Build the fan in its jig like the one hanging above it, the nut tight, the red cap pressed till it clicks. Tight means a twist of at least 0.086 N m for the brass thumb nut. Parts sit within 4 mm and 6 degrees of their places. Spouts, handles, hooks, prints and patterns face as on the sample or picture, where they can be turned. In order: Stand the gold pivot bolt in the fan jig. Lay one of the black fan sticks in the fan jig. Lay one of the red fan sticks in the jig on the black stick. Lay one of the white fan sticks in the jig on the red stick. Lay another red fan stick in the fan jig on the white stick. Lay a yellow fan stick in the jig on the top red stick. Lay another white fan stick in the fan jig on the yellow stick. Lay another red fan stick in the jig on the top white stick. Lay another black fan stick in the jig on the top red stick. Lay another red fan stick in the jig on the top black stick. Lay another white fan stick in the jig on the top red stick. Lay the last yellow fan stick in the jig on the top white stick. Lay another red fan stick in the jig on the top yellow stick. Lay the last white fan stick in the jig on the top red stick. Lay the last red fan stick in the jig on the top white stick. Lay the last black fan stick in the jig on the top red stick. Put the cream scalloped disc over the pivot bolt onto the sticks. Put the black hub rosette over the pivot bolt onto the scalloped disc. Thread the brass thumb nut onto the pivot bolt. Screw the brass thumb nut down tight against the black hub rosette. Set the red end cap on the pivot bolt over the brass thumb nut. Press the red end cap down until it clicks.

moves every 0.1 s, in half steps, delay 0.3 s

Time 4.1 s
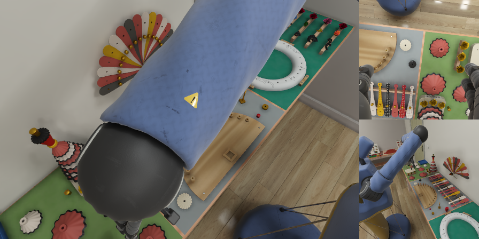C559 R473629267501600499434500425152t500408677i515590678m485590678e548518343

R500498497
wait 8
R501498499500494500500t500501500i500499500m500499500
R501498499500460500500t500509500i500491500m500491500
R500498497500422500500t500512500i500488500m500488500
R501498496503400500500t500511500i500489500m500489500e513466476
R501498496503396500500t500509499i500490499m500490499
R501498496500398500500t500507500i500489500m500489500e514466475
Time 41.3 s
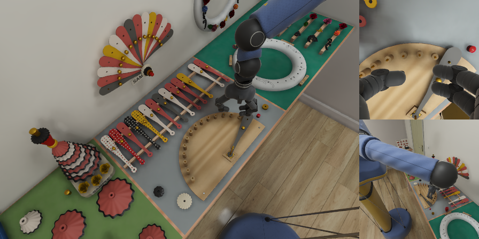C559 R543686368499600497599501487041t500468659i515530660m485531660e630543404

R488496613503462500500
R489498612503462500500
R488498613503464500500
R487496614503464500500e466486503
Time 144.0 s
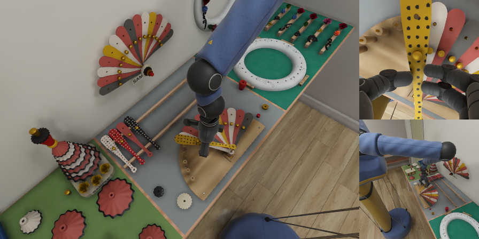C559 R511684328500600500527500596013t500479659i515516660m485514660e572539396

hold
hold
hold
R500494497
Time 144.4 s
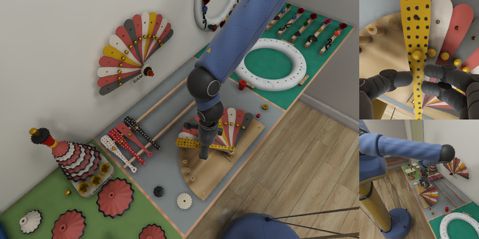C559 R511689328500600500527500596013t500479659i515516660m485514660e572543395

R500490497
R500488497
R500488497
hold
hold
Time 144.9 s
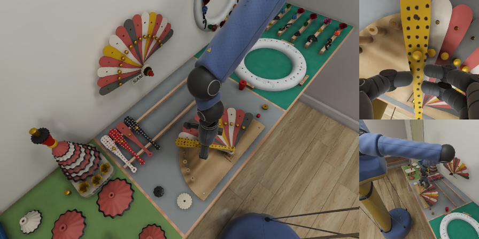C559 R511688328500600500527500596013t500479659i515516660m485514660e572543396

hold
R500496497503500500500
R500496497506500500500
R500496494507500499500
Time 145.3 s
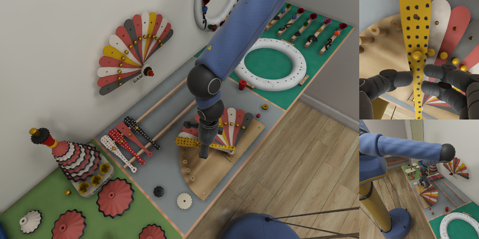C559 R511687328500600500527500596013t500479659i515516660m485514660e572542396

R500496494509500497500
R499496496509500497500
R500496497507500499500
hold
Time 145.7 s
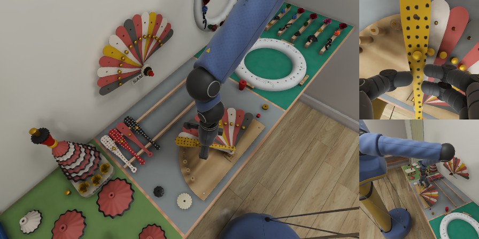C559 R511687328500600504527496596013t500479659i515516660m485514660e570542395

hold
hold
R500500497
R500502497
